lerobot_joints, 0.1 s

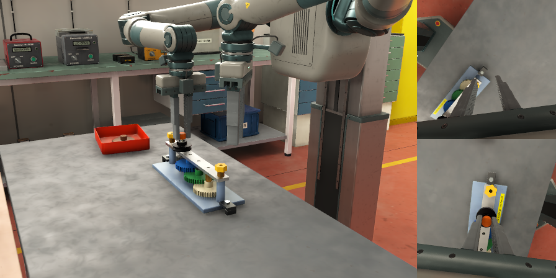R joints 80 21 -91 117 -100 90 7, 475 -21 921, 0 0 -100, -100 0 0, 22. L joints 114 52 -121 129 94 -72 -149, 474 264 994, 1 0 -100, 66 75 0, 43. Torso joints 741. Base. Camera 959 1064 1286, -44 -84 -30, -89 46 0
{"right_j1.pos": 80.1, "right_j2.pos": 20.6, "right_j3.pos": -90.9, "right_j4.pos": 117.1, "right_j5.pos": -100.4, "right_j6.pos": 90.4, "right_j7.pos": 6.6, "right_grip.pos": 17, "left_j1.pos": 113.8, "left_j2.pos": 51.7, "left_j3.pos": -120.8, "left_j4.pos": 128.8, "left_j5.pos": 93.7, "left_j6.pos": -71.8, "left_j7.pos": -149.0, "left_grip.pos": 34, "t1.pos": 741.4, "forward.pos": 0.0, "left.pos": 0.0, "turn_left.pos": 0.0}

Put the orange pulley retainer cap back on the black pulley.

{"right_j1.pos": 79.2, "right_j2.pos": 20.5, "right_j3.pos": -91.6, "right_j4.pos": 116.7, "right_j5.pos": -101.6, "right_j6.pos": 89.9, "right_j7.pos": 6.4, "right_grip.pos": 0, "left_j1.pos": 113.8, "left_j2.pos": 51.7, "left_j3.pos": -120.8, "left_j4.pos": 128.7, "left_j5.pos": 93.7, "left_j6.pos": -71.8, "left_j7.pos": -149.0, "left_grip.pos": 34, "t1.pos": 741.4, "forward.pos": 0.1, "left.pos": 0.1, "turn_left.pos": 0.0}
